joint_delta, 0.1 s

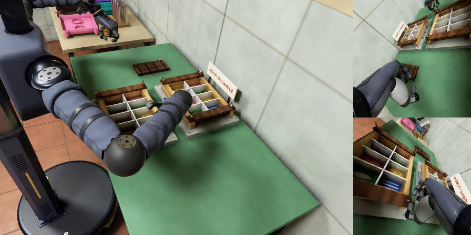R joints 98 85 -107 115 112 -52 -45, 425 -316 93, 0 0 -100, 43 90 0, 12, tips 18 28 107, 17 66 108, 6 44 74, -10 41 65, -22 39 60. L joints 81 78 -75 117 102 -61 -18, 460 270 172, 0 0 -100, -57 82 -1, 12, tips 17 -28 107, 17 -67 108, 7 -44 74, -10 -40 66, -21 -39 60. Torso joints 657. Base. Camera -32 -884 801, 48 55 -68, 80 -60 9

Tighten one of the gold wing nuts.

R502500503500501495502501t500500500i500501500m500500500r500499500l500500500 L500500500500500500500499t500499500i500500500m500500500r500500500l500500500 B500500500
